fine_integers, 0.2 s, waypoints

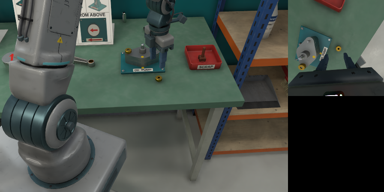R 517 -88 93, 1 0 -100, -58 -81 0, 50. Base. Camera -134 -303 625, 64 26 -73, 38 -92 0
51720,-8783,9322,-29897,9631,-94,4970,0,0,0

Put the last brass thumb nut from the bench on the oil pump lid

51417,-9536,6937,-31319,2526,-9,5270,5,-1,-6
